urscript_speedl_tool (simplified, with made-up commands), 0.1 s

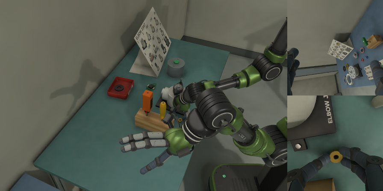R 196 1049 898, 3 100 -1, 88 -4 -48, 17, tips 0 -18 145, 12 16 146, -12 17 146. L -17 576 360, -92 32 -23, 31 95 8, 126, tips 0 75 145, 12 -74 147, -12 -74 147. Base. Camera 1888, 0 70 72, 100 0 0

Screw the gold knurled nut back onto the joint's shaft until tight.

right: speedl(in_tool([0.002, 0.000, -0.164, 0.00, 0.00, 0.00]), a=5)
right: rq_move(251)
right: set_thumb([0.000, 0.000, 0.000])
right: set_index([0.000, 0.000, 0.000])
right: set_middle([0.000, 0.000, 0.000])
left: speedl(in_tool([0.000, 0.000, 0.000, 0.00, 0.00, 0.00]), a=5)
left: rq_move(0)
left: set_thumb([0.000, 0.000, 0.000])
left: set_index([0.000, 0.000, 0.000])
left: set_middle([0.000, 0.000, 0.000])
set_base([0.000, 0.000, 0.00])
